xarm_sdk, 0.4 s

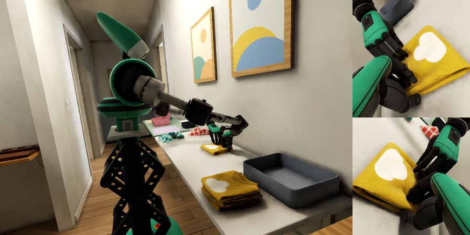R 538 -77 20, 1 9 -100, 0 100 9, 20, tips 15 28 124, 21 64 125, 4 63 125, -12 63 122, -28 66 109. L 531 49 21, 2 -10 -99, -7 99 -11, 21, tips 15 -27 124, 21 -63 126, 4 -64 125, -13 -62 122, -28 -67 110. Base. Camera -28 -964 408, 28 95 -16, 95 -29 -9
right.set_servo_cartesian([538.2, -76.7, 20.0, 174.8, 0.4, 180.0])
right.set_gripper_position(178)
right.move_thumb(14.9, 28.4, 124.2)
right.move_index(21.0, 63.7, 125.3)
right.move_middle(3.8, 63.5, 124.9)
right.move_ring(-12.3, 62.9, 121.9)
right.move_little(-27.9, 66.0, 109.5)
left.set_servo_cartesian([530.9, 48.9, 20.6, -173.9, 0.6, -176.1])
left.set_gripper_position(186)
left.move_thumb(15.0, -27.4, 124.1)
left.move_index(21.3, -63.3, 126.0)
left.move_middle(4.0, -63.7, 125.3)
left.move_ring(-12.8, -61.9, 122.1)
left.move_little(-27.6, -66.6, 109.5)
base.move(0.0, 0.0, 0.0)

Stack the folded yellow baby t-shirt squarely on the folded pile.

right.set_servo_cartesian([538.1, -72.1, 15.6, 175.1, 0.2, 179.9])
right.set_gripper_position(77)
right.move_thumb(14.8, 34.0, 124.3)
right.move_index(20.9, 56.4, 125.3)
right.move_middle(3.9, 57.1, 125.7)
right.move_ring(-12.4, 53.8, 121.6)
right.move_little(-27.5, 56.0, 109.5)
left.set_servo_cartesian([531.1, 45.2, 16.6, -174.4, 0.4, -176.1])
left.set_gripper_position(69)
left.move_thumb(15.1, -33.3, 124.2)
left.move_index(21.3, -54.8, 125.1)
left.move_middle(4.0, -55.6, 125.2)
left.move_ring(-12.8, -52.4, 121.2)
left.move_little(-27.7, -57.0, 109.5)
base.move(0.2, 0.1, 0.0)
